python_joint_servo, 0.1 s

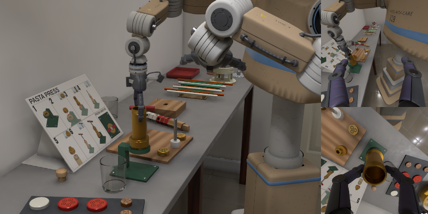R joints 95 12 -112 72 -71 11 62, 454 -178 1114, 0 0 -100, 2 100 0, 43, tips 0 -30 146, 0 30 147. L joints 71 52 -49 97 -82 53 124, 322 173 1358, -33 -87 -38, -93 37 -6, 126, tips 0 75 146, 0 -74 147. Torso joints 753. Base. Camera 662 1151 1583, -20 -93 -31, -98 21 0
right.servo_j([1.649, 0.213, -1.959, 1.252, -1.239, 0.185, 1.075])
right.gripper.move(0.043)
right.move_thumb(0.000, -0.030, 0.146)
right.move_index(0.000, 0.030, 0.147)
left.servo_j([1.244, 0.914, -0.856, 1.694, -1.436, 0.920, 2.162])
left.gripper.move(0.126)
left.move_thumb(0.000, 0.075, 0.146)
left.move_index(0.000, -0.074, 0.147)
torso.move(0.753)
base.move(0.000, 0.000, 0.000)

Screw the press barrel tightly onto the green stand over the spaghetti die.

right.servo_j([1.651, 0.211, -1.956, 1.249, -1.244, 0.187, 1.554])
right.gripper.move(0.029)
right.move_thumb(0.000, -0.014, 0.142)
right.move_index(0.000, 0.007, 0.139)
left.servo_j([1.249, 0.913, -0.854, 1.693, -1.438, 0.922, 2.165])
torso.move(0.751)
base.move(0.000, 0.000, 0.001)
